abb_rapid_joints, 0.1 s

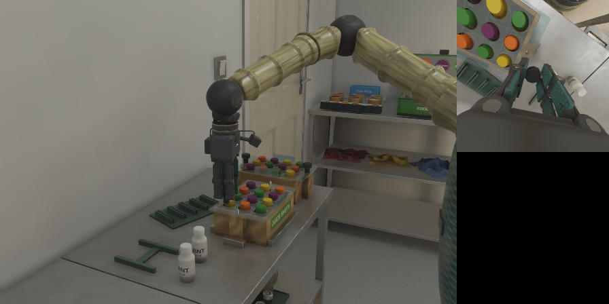R joints 120 40 61 113 -72 -74 -120, 674 -123 976, 0 0 -100, -7 100 0, 27. Torso joints 586. Base. Camera 316 845 1399, 33 -90 -30, -94 -34 -1
MoveAbsJ [119.8,39.7,61.3,112.6,-71.5,-74.0,-119.7], vmax, fine, tool0;
g_MoveTo 26.6;
Set_torso [586.4];
Set_base [0.0,0.0,0.0];

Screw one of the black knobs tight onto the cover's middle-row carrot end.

MoveAbsJ [119.4,41.0,62.2,113.7,-72.2,-74.9,-128.9], vmax, fine, tool0;
g_MoveTo 20.3;
Set_base [-0.1,0.0,0.0];
